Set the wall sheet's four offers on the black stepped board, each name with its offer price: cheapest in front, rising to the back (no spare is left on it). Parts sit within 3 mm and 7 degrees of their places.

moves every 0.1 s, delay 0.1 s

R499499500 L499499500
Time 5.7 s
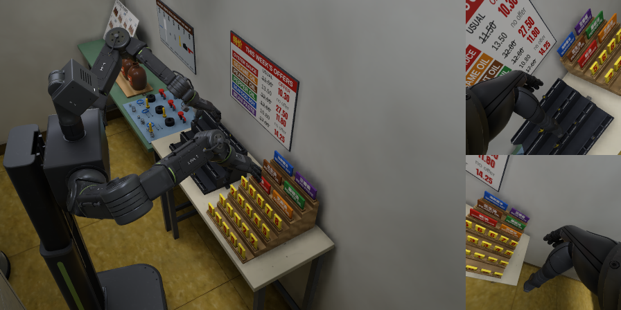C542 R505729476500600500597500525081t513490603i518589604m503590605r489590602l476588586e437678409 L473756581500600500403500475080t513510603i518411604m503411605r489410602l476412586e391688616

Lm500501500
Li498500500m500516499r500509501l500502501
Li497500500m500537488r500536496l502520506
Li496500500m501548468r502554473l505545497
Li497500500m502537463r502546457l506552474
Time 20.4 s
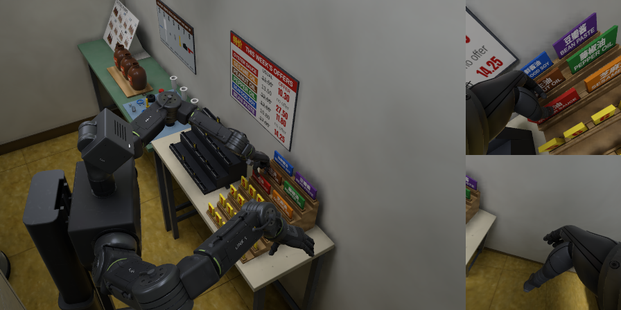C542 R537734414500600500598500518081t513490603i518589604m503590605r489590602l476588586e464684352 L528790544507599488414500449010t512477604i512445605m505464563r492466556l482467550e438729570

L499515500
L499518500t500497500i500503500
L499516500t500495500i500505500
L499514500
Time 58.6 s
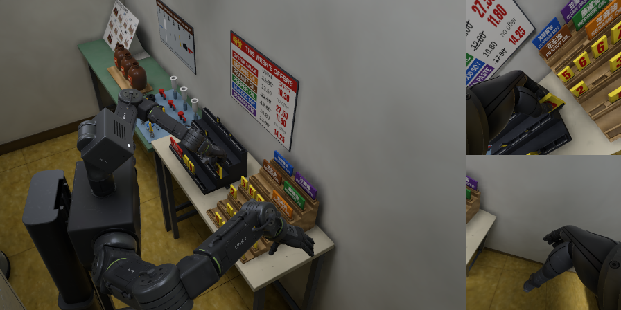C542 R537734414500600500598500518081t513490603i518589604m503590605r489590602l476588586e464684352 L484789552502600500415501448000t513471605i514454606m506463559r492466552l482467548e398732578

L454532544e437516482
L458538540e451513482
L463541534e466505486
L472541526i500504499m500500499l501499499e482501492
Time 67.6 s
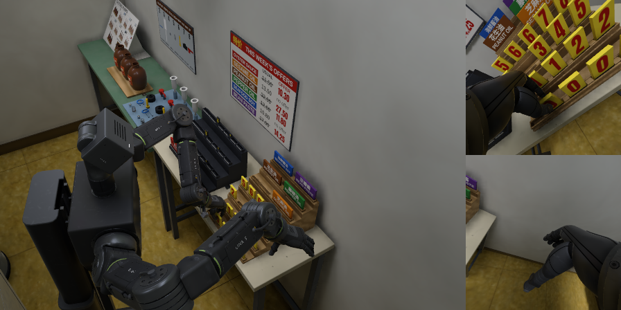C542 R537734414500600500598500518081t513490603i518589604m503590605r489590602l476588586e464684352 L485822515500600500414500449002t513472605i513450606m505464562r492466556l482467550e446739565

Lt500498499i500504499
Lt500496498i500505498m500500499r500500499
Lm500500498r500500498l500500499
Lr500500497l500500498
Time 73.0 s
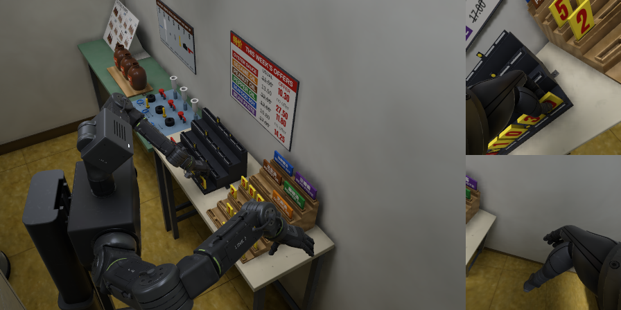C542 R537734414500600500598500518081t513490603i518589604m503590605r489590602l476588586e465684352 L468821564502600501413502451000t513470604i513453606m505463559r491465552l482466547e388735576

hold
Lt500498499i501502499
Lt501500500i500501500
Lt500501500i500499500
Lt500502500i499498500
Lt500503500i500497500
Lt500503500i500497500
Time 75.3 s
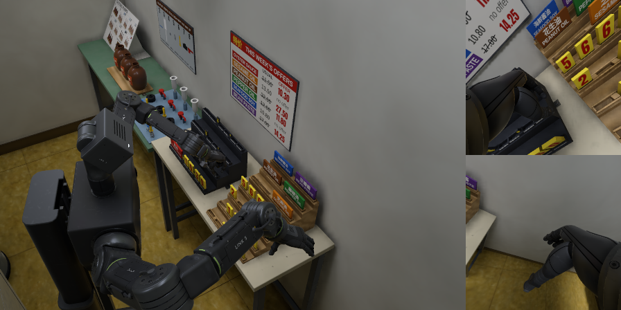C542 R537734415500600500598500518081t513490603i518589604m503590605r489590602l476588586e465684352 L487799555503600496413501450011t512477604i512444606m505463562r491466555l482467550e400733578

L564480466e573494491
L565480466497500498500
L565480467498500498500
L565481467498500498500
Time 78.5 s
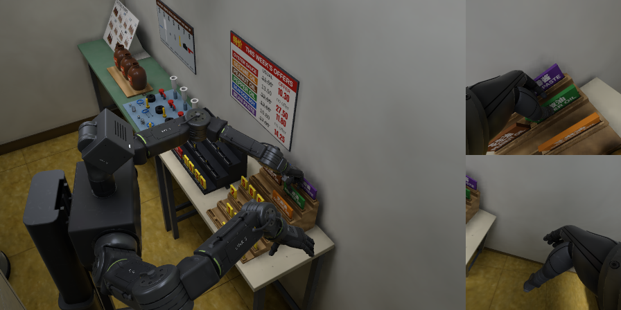C542 R537734414500600500598500518081t513490603i518589604m503590605r489590602l476588586e464684352 L557788520507599489414500449010t512477604i512444606m505463562r491466555l482467550e466732547

L499513500i501507500
L499508500t500495500i501507500
L499504500t500496500i501507500
Lt500496500i501507499
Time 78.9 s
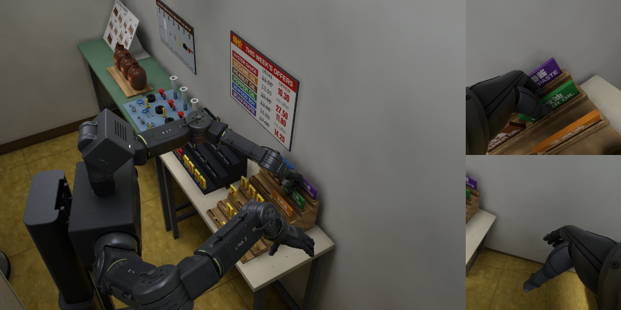C542 R537734414500600500598500518081t513490603i518589604m503590605r489590602l476588586e464684352 L558792520507599488414500449001t512472605i513452606m505463562r491466555l482467550e466735547

Lt500499500i500504499
Lt501496498i501505498m500500499r500500499l501500499
Lm500500498r500500498l501500498
Lm500500497
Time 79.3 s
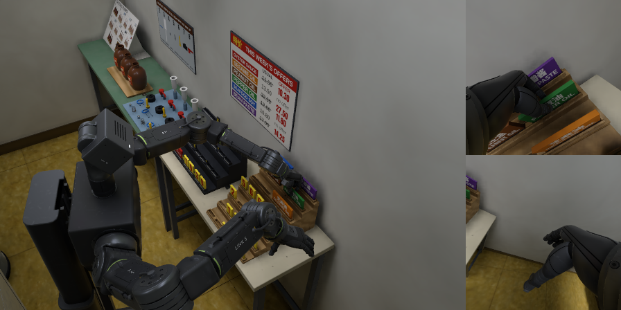C542 R537734414500600500598500518081t513490603i518589604m503590605r489590602l476588586e464684352 L558792520507599489414500449000t513472605i514454606m505463562r491466555l482467549e466735547

Lt500496499r500500498
L498498500
L498492500
L498484500
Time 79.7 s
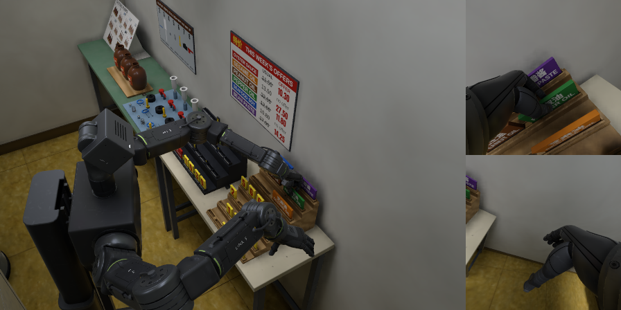C542 R537734414500600500598500518081t513490603i518589604m503590605r489590602l476588586e464684352 L557792520507599489414500449000t513472604i514454606m505463559r491466553l482467548e466735547

L497470501e500485502
L495458504501499500500e497477504
L488447510
L480440517
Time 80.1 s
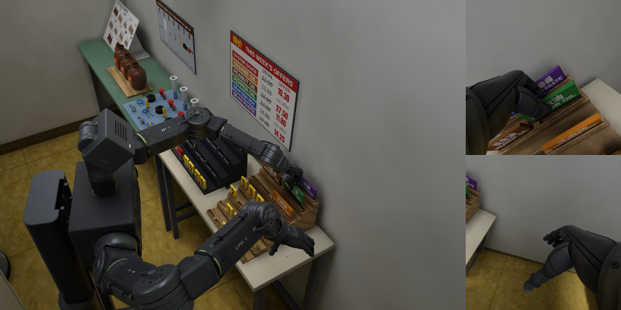C542 R537734414500600500598500518081t513490603i518589604m503590605r489590602l476588586e464684352 L557783521507599489414501449000t512472604i514454606m505463559r491466553l482467548e466731548

L470442527501500501500
L462447536
L455457543501500501500t501496499m500500499r500499499l500499499
L450466547e451488537
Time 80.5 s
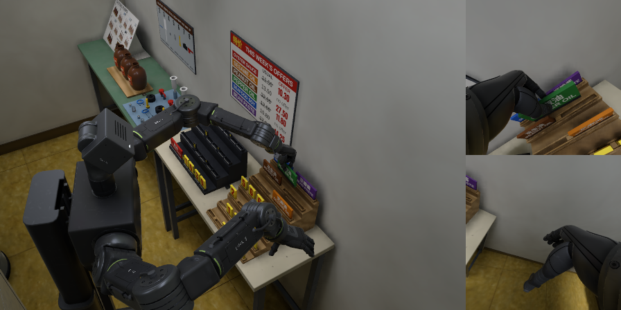C542 R537734414500600500598500518081t513490603i518589604m503590605r489590602l476588586e464684352 L548765530507599490414501448000t512472604i514454606m505463559r491466553l482467548e458723556

L447475550501500501500e446493536
L445482552e444497533
L444487553501500501500
L444491553
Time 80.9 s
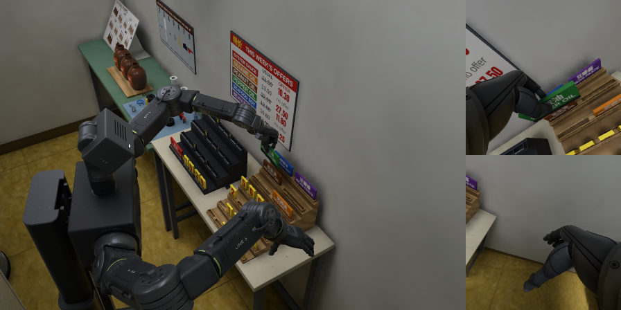C542 R537734414500600500598500518081t513490603i518589604m503590605r489590602l476588586e464684352 L532757545507599491414502448000t513472604i514454606m505463558r492465552l482466547e442720568

L443493554
L443494554501499501500
L443494554
L443494553
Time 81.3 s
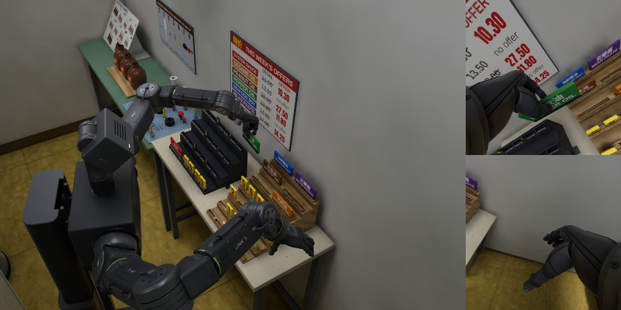C542 R537734414500600500598500518081t513490603i518589604m503590605r489590602l476588586e464684352 L515755563507599492415502448000t513472604i514454606m505463558r492465552l482466547e422723576

L443494553501500501500
L443494553
L444495553501500501500
L444497553501500501500
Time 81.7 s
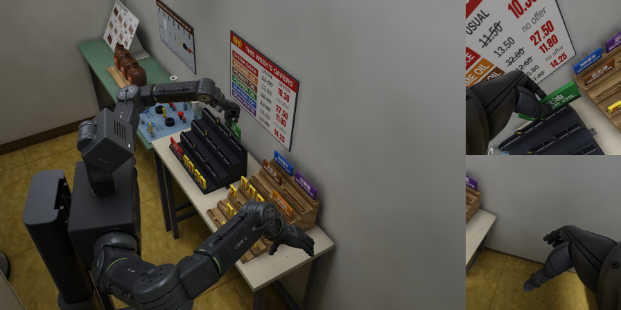C542 R537734414500600500598500518081t513490603i518589604m503590605r489590602l476588586e464684352 L497754580507600493415502448000t513472604i514454606m505463558r492465552l482466547e403727578

L444500553
L444504553502499501500e459515491
L444509552e463516490
L445514551
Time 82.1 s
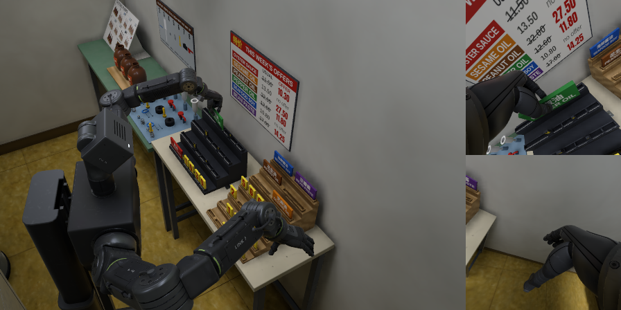C542 R537734415500600500598500518081t513490603i518589604m503590605r489590602l476588586e464684352 L480754597506600494415502448000t513472604i514454606m505463558r492465552l482466547e387731576

L447521550
L449528548
L452536545
L455543541e480512490
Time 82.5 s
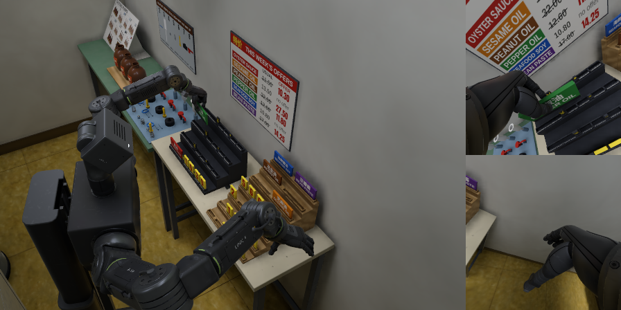C542 R537734415500600500598500518081t513490603i518589604m503590605r489590602l476588586e465684352 L464761613506600494415502447000t513472604i514454606m505463558r492465552l482466547e377736573

L461552535
L467559530
L474564523
L480565517
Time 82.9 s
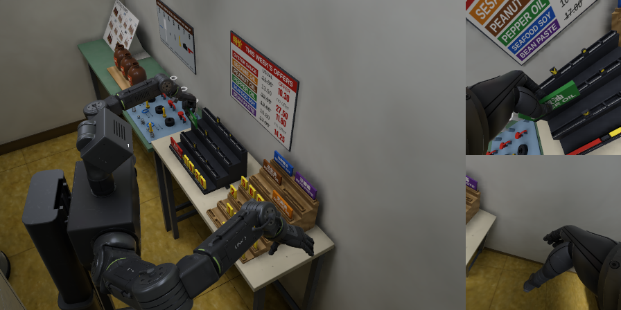C542 R537734415500600500598500518081t513490603i518589604m503590605r489590602l476588586e465684352 L452778625506600494415502448000t513472604i514454606m505463558r492465552l482466547e371739570

L487559510e501509499
L491551506
L495538502
L497527500501500500500
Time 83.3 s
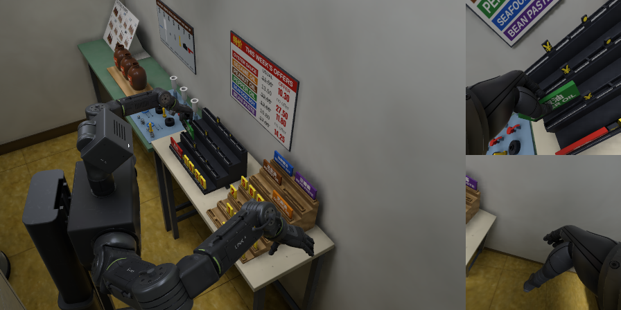C542 R537734415500600500598500518081t513490603i518589604m503590605r489590602l476588586e465684352 L448797629506600494415502447000t513472604i514454606m505463558r492465552l482466547e371742570

L498517500
L499510499
L499505499
hold
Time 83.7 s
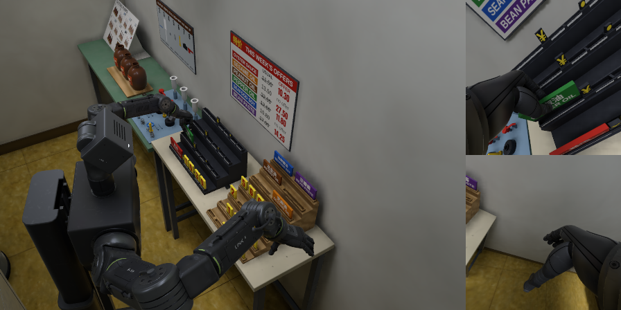C542 R537734415500600500598500518081t513490603i518589604m503590605r489590602l476588586e465684352 L447803629506600495415502447000t513472604i514454606m505463558r492465552l482466547e372743570

hold
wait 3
L500499498
hold
hold
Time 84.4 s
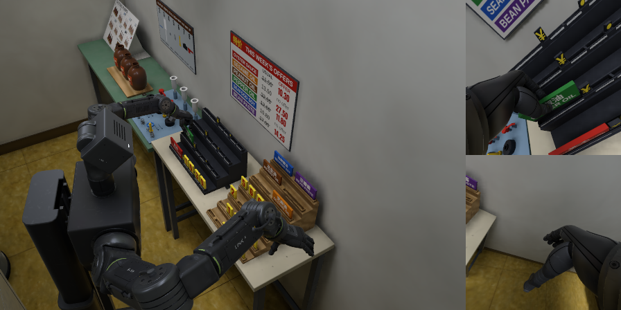C542 R537734415500600500598500518081t513490603i518589604m503590605r489590602l476588586e465684352 L448803629506600495415502447000t513472604i514454606m505463558r492465552l482466547e372743570

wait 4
L499498499500499500500
L500499499500498501500
L500499499500497502500
L500499499500497503500
